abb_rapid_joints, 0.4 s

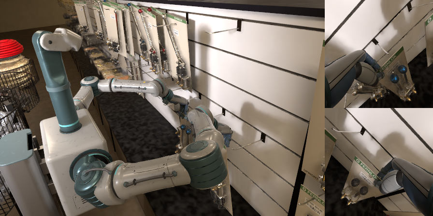R joints 116 41 64 108 -97 -65 88, 597 -77 938, 9 2 -100, 99 12 9, 0, tips 17 43 121, 22 55 121, 4 53 122, -13 50 118, -28 51 107. L joints 103 65 78 108 -94 -62 56, 604 218 934, 9 -1 -100, -98 20 -9, 0, tips 18 -43 121, 21 -56 121, 4 -51 123, -12 -47 118, -28 -53 107. Torso joints 745. Camera 28 -730 1564, 39 80 -46, 88 -47 -8
T_ROB_R: MoveAbsJ [116.3,41.5,63.6,108.0,-96.7,-64.8,88.5], vmax, fine, tool0;
T_ROB_R: g_MoveTo 0.0;
T_ROB_R: Set_thumb [17.1,42.6,121.4];
T_ROB_R: Set_index [21.8,55.2,121.2];
T_ROB_R: Set_middle [4.5,52.6,122.0];
T_ROB_R: Set_ring [-12.7,49.6,118.2];
T_ROB_R: Set_little [-27.7,51.5,106.5];
T_ROB_L: MoveAbsJ [103.0,65.4,77.9,107.8,-93.5,-61.9,55.6], vmax, fine, tool0;
T_ROB_L: g_MoveTo 0.0;
T_ROB_L: Set_thumb [18.0,-43.1,121.2];
T_ROB_L: Set_index [20.8,-56.2,121.4];
T_ROB_L: Set_middle [3.5,-50.7,123.4];
T_ROB_L: Set_ring [-11.8,-46.9,117.6];
T_ROB_L: Set_little [-27.7,-53.2,106.9];
Set_torso [745.5];

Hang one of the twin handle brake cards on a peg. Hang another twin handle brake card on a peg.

T_ROB_R: MoveAbsJ [118.4,52.7,61.6,111.5,-96.1,-61.2,77.2], vmax, fine, tool0;
T_ROB_R: g_MoveTo 0.5;
T_ROB_R: Set_thumb [21.9,79.6,96.3];
T_ROB_R: Set_index [19.1,32.4,111.2];
T_ROB_R: Set_middle [4.9,42.9,116.9];
T_ROB_R: Set_ring [-11.7,45.6,116.2];
T_ROB_R: Set_little [-27.5,52.3,106.8];
T_ROB_L: MoveAbsJ [102.3,60.5,78.9,107.1,-95.1,-63.0,60.4], vmax, fine, tool0;
T_ROB_L: Set_thumb [14.0,-75.2,100.1];
T_ROB_L: Set_index [19.7,-36.8,113.5];
T_ROB_L: Set_middle [5.6,-35.8,114.4];
T_ROB_L: Set_ring [-11.9,-47.6,117.8];
T_ROB_L: Set_little [-27.7,-53.1,107.0];
Set_torso [744.7];
